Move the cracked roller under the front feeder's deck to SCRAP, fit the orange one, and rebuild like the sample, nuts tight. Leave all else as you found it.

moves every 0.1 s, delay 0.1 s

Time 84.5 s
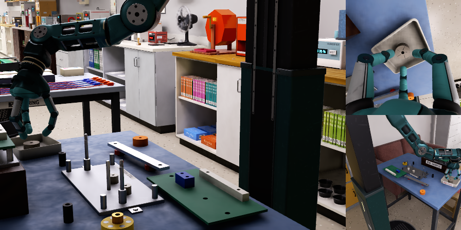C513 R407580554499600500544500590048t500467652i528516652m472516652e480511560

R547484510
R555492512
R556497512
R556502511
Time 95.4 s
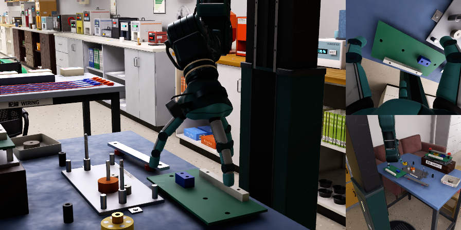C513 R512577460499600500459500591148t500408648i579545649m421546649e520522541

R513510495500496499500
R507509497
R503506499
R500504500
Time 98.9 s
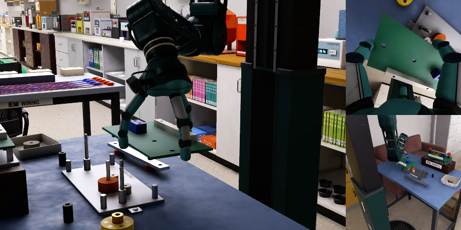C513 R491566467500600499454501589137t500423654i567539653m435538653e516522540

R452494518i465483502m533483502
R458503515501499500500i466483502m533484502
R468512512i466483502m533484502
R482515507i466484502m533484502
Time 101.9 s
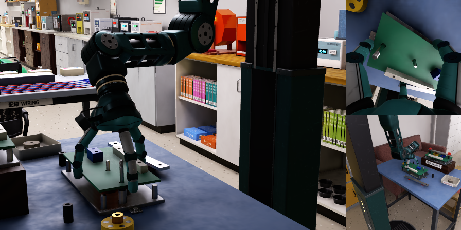C513 R470586475500600500454500589137t500422654i567539653m434538653e508520537

Rt500499500i501500500m499500500
R500500500500500500500t500499500i501501500
R500500500t500498500i501501500m499501500
Rt500498500i501501500m499501500
Rt500495499i504502500m495503500
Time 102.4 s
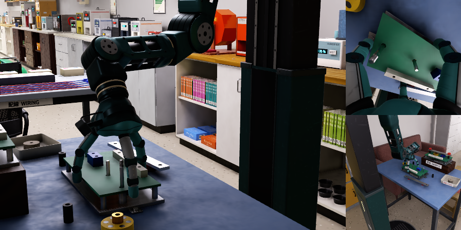C513 R470587475500600500454500589143t500419653i570540652m432539652e507520537

Rt500490496i509505497m489506496
Rt500491496
Ri505503497
hold
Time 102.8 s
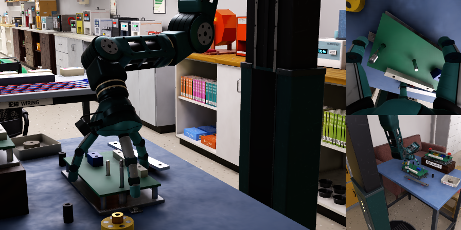C513 R470587475500600500454500589148t500410649i578545649m422545649e508520537

Rt500499499
hold
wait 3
R500499500
hold
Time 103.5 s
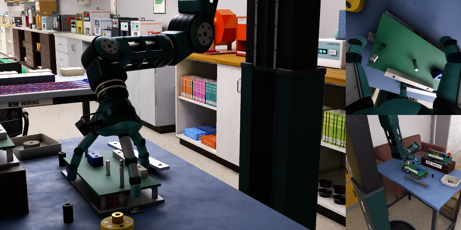C513 R470587475500600500454500589148t500409649i579545649m421546649e508520537

hold
hold
R500494500
R500488500500502500500t500504502i498499501m502499501
R500481496500505500500t500510504i494496504m507496504
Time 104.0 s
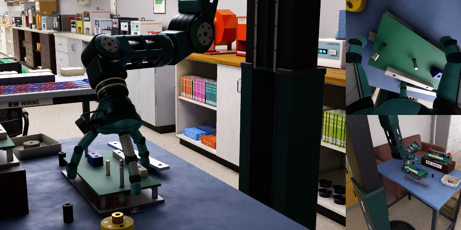C513 R469584475500600500455500589148t500409649i578545649m421545649e508520538

R502477492500508500500t500512504i491495504m510494504
R502476485500510500500t500509502i491495503m510494503
R502478479500511500500i491495501m509495501
R502482473500511500500t500502500i489494500m510494500
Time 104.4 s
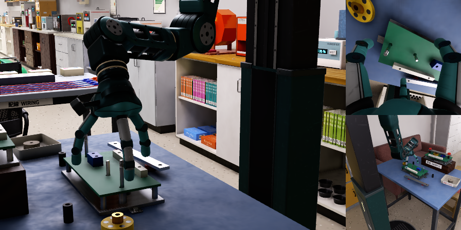C513 R470575470500600500467500594139t500422653i568539653m433539653e508520536

R503487469500512500500t500503500i490494500m510494500
R504493467500512500500t500508500i490494500m510494500
R503496467500512500500t500509500i490494500m510494500
R503500467499511500500t500509500i490494500m510494500
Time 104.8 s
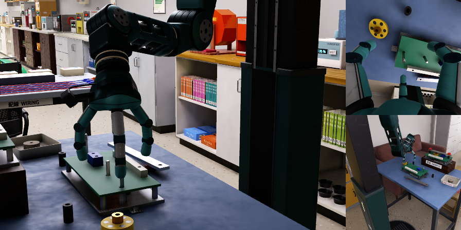C513 R471571458500600501481499598118t500428653i557533653m444533653e507518530

R503503467499511501500t500508500i490494500m510494500
R504508468500512501500t500508500i490494500m510494500
R503511470500512500500t500509500i490494500m510494500
R503515474499511500500t500509500i490494500m509495500
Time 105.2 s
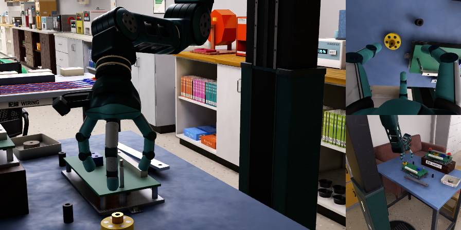C513 R473573445500600501498499600093t500438653i545526653m456526653e505515521

R502518478499510500500t500510500i496497500m504497500
R502518486499508500500t500509500i496498500m504498500
R500516493499506501500t500510500
R500512499500504501500t500501499i496498499m504498499
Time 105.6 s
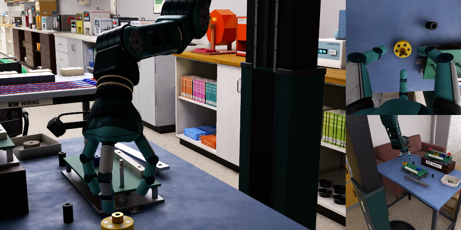C513 R474581437500600500512500599073t500452653i537522653m463522653e504510513

R500507500t500508498i488493497m512493497
R500503500t500504500i500500499m500500501
Rt500507499i495497499m505497499
Rt500501501i506503502m494503501
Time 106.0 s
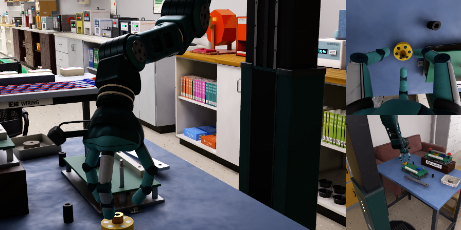C513 R474583437500600500513500599061t500457652i532518651m468518652e504510512

hold
R500502501
R501511501i502501500
R501520501t500503500i497498500m502499500
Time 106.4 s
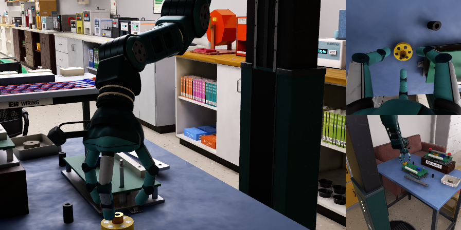C513 R474584437499600500513500599066t500458653i536521653m464521652e504510512

R501523500499500499500t500508500i492495500m508496500
R500519500t500512500i490494500m510494500
R499511500t500502500i497499499m502499500
R500504500t500506498i493496497m507496498
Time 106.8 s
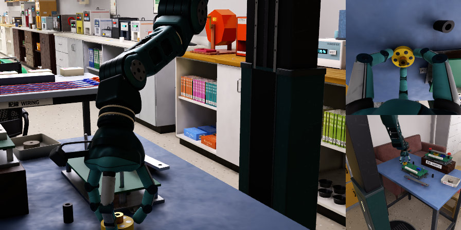C513 R474592437500600500513500599050t500467653i528516653m471517652e502508509

Rt500509497i488493496m511494496
Rt500512496i486492495m514492495
Rt500511497
hold
R500498500500499500500m512493496
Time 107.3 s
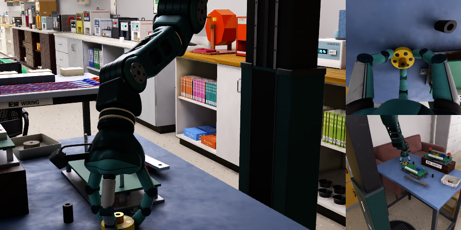C513 R474593437500600500513500599046t500467652i526515652m473516652e502508509

R500489501500497500500
R499477502500493500500
R498465506500488500500
R497457510500484500500
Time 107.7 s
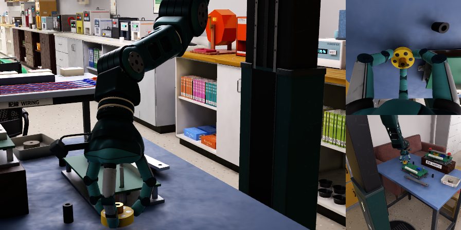C513 R474585438500600499504501600046t500468652i526515652m473516652e503510513

R496455517500482500500
R495456522501481500500
R493460528501481500500
R492464533501481499500
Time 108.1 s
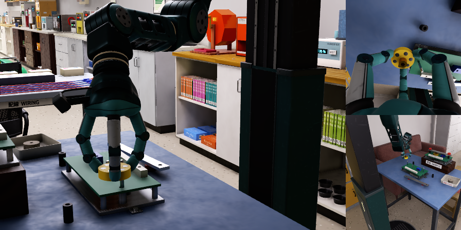C513 R472567446499600499478501598046t500468652i526515652m473516652e503514520

R491470538501481499500
R490475541501481499500
R489485544501481499500
R489496546501481500500
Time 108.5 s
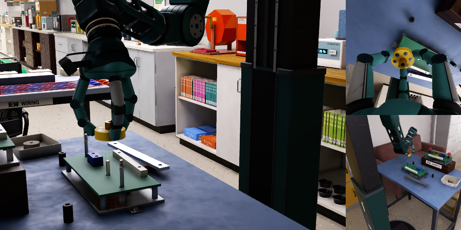C513 R468557460500600499456501590046t500468652i526515652m473516652e501515525

R490512543501481500500
R491525537501481499500
R494535525501482499500
R497537513500484500500
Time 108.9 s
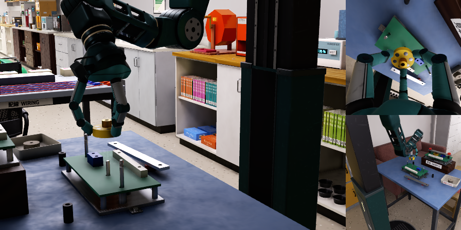C513 R464563477500600500433501575046t500468652i526515652m473516652e501518533

R499530505500489500500
R500519502500494500500
R500508500
hold
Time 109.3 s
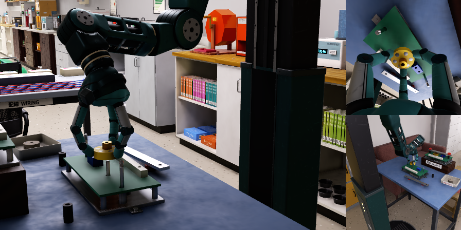C513 R464574479500600500424501565046t500468652i526515652m473516652e500518534

hold
hold
hold
R500503500501501500500
R500505499
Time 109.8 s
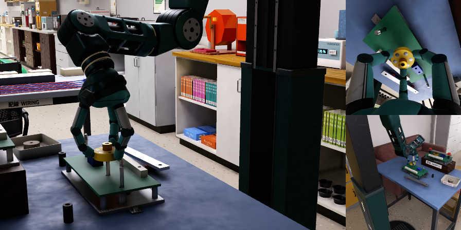C513 R464574479500600500424500565046t500468652i526515652m473516652e500518534

R500506499
R500505500
R500506501
R500505501
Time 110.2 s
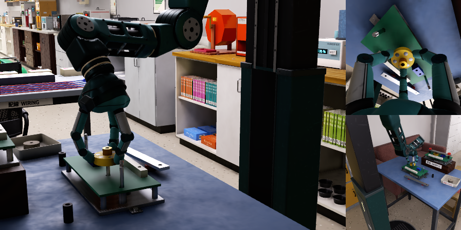C513 R464576479500600500424500565046t500468652i526515652m473516652e500518533

R500503500
hold
hold
hold
R500503500
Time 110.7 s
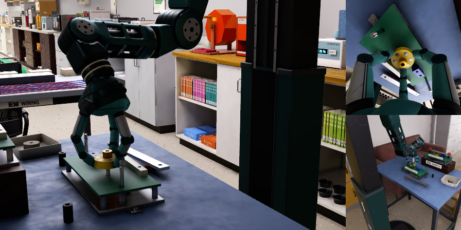C513 R464578479500600500424500565046t500468652i526515652m473516652e500518533

R500505500
R500506500
R500505499
R501505500
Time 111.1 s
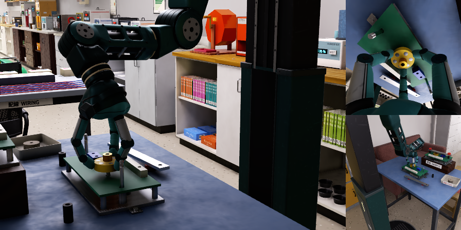C513 R464580479500600500424500565046t500468652i526515652m473516652e500518533

R501505500
R500503500i488492496
Ri488492496
Ri488492496m511493496
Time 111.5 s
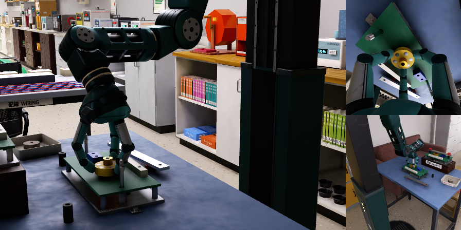C513 R464581479500600500424500565046t500468652i526515652m473516652e500518533

Ri488492495m511493496
R500500500i488491495m511493496
R500504500i488491495m511493496
R500507500t500508498i491494497m509494497
R500506500t500503499i497498499m503498499
Rt500499500i501500500m499500500
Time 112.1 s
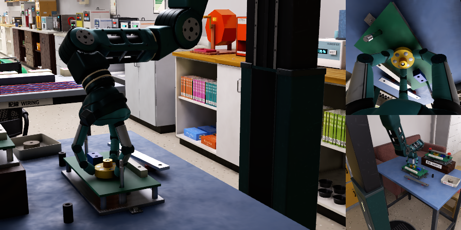C513 R464583479500600500424500565046t500467652i526515652m473516652e500517533

Rt500499500i501501500m499501500
Rt500498500i502501500m499501500
Rt500498500i502501500m498501500
Rt500494500i506503500m495503500
Rt500494500i507504500m494504500
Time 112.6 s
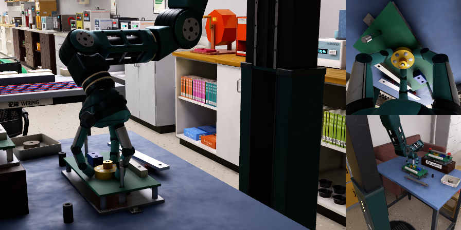C513 R464583479500600500424500565052t500464652i529517652m470517652e500517533

Rt500495500
Ri504502500m497502500
hold
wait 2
R500487500
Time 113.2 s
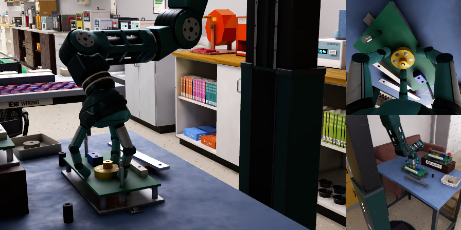C513 R464583479500600500424500565066t500458652i536521652m464521652e500517533

R500475500500501500500
R500471499500507500500
R499475497500513500500t500502500i498499500m502499500
R497478493500517500500t500508500i493496500m507496500
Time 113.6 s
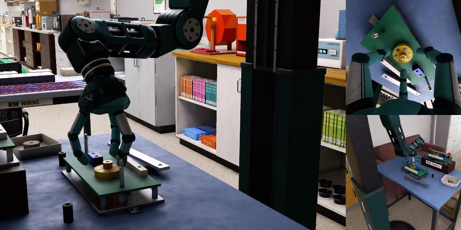C513 R464576479500600500427500568066t500458652i536521652m464521652e501518534

R496481490500519500500t500512500i490494500m510494500
R494483486500520500500t500512500i490494500m510494500
R493485484500520500500t500511500i490494500m510494500
R493486482500519501500t500502499i497499499m502499499
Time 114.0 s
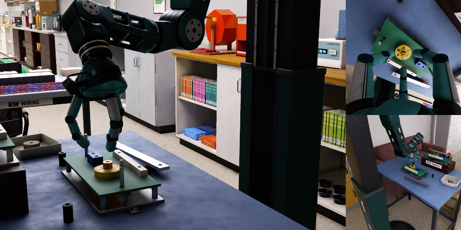C513 R462567474500600500450500586043t500471652i526515652m474515652e501518533

R492488480500519501500t500506498i493496497m507496497
R491490478500520500500t500503500i497498500m503498500
R491493477500520500500t500502500i498499500m502499500
R490496475500519500500t500504499i494497499m506497499
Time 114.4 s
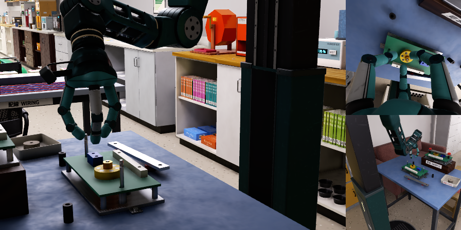C513 R459562466501600501476500597030t500477651i520512651m480512651e499516528

R489500473500519501500t500500501i500500501m500500501
R488505472499520501500t500502500i498499500m502499500
R489512472499520501500t500498502i502501502m498501502
R490522475500520500500t500499501
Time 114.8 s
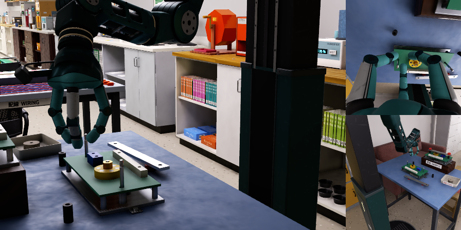C513 R454563455500600500503500600026t500478652i519511651m482511651e497512521

R492530478500519500500
R494536485500518501500
R496537491499516501500
R499531497499512501500
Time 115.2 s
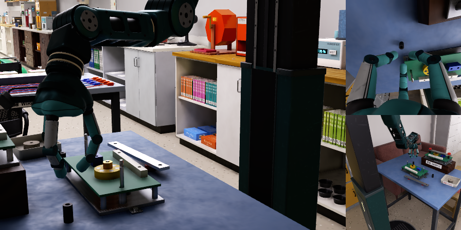C513 R451573447501600501527499596029t500477653i520511653m480511653e495509516

R500520500499507501500
R500510501
hold
hold
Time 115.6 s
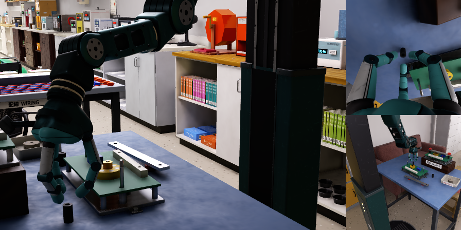C513 R451583446500600500538500593029t500477653i520512653m480511653e495508514

hold
R501509501
R501517501t500504500i497498500m503498500
R501520500t500506500i495497500m505497500
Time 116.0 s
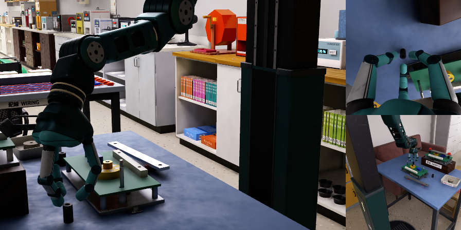C513 R451585446500600500538500593029t500477653i520511653m480511653e495508514

R500515499t500506500
R500509500t500506500i495497500m505497500
Rt500506500i495497500m505497500
Rt500506500i495497500m505497500
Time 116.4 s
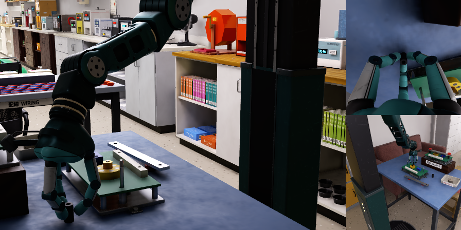C513 R451590446500600500538500593014t500485653i514508653m486508653e493506511

Rt500502499i498499499m502499499
Rt500505497i493496496m507496496
Rt500509494i488493492m512493492
R500498500t500511494i485492491m515492491
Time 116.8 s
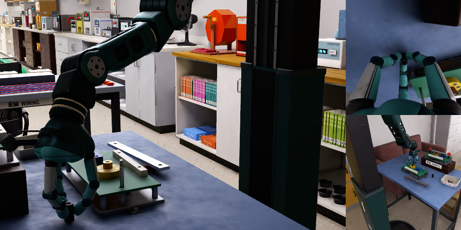C513 R451590446500600500538500593011t500487652i513507653m488507653e493506511

R503489502500499500500
R507478505500498500500
R516469511500496500500
R523464517500495500500
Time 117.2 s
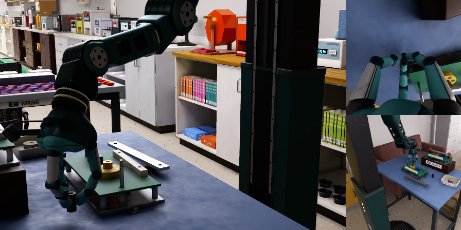C513 R453584447500600500536500593010t500487652i512507652m488507652e496509515

R530462523501494500500
R534462525501493499500
R533466524501493499500
R530472521500494499500
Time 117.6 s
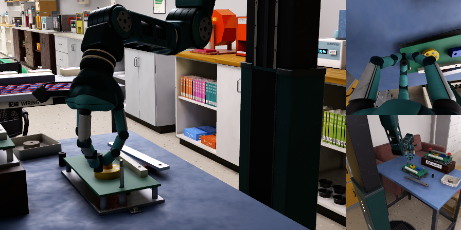C513 R465569457500600500527500596010t500487652i512507652m488507652e506517527

R521485515
R512498508501498499500
R505503503
hold
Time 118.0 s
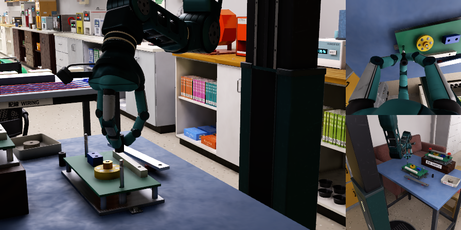C513 R473564462500600500523500597010t500487652i512507652m488507652e511520534

hold
hold
R499505500
R499510500499500500500
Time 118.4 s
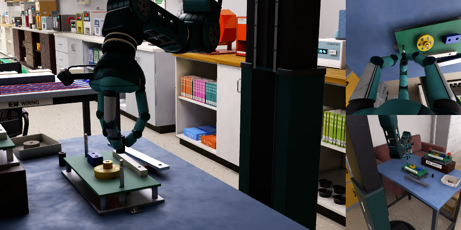C513 R473564462500600500523499597010t500487652i512507652m488507652e511520534

R499510499
R499508499
R499506499
R500506500
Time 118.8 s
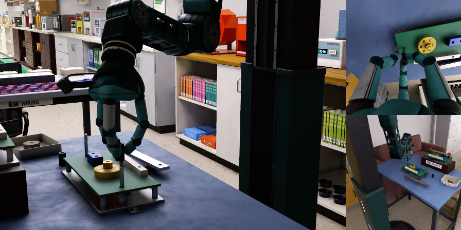C513 R472568461500600499523501597010t500487652i512507652m488507652e511520534

hold
hold
R501500501
R502497501
